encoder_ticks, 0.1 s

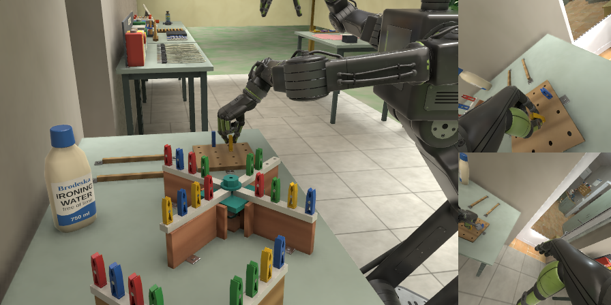R joints 103 80 -49 114 -87 108 -147, 353 -383 383, 0 0 -100, 100 0 0, 96, tips 15 -12 123, 21 106 124, 4 106 125, -13 107 122, -28 104 102. L joints 82 3 -97 84 46 -87 100, 519 -66 50, 1 -1 -100, -98 -22 0, 0, tips 15 -37 124, 16 -58 125, 6 -44 73, -10 -40 65, -21 -39 58. Torso joints 425. Base. Camera 506 1062 464, 1 -93 -38, -100 -2 0
3216,2962,1494,3343,1064,3271,372,96,15,-12,123,21,106,124,4,106,125,-13,107,122,-28,104,102,2985,2078,944,3009,2569,1063,3181,0,15,-37,124,16,-58,125,6,-44,73,-10,-40,65,-21,-39,58,425,0,0,2048

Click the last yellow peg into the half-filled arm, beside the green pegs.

3216,2962,1494,3344,1064,3272,372,96,15,-12,123,21,106,124,4,106,125,-13,107,122,-28,104,102,2996,2080,954,3016,2578,1053,3176,0,17,-54,118,19,-41,119,6,-44,70,-10,-40,62,-21,-39,56,425,0,0,2048
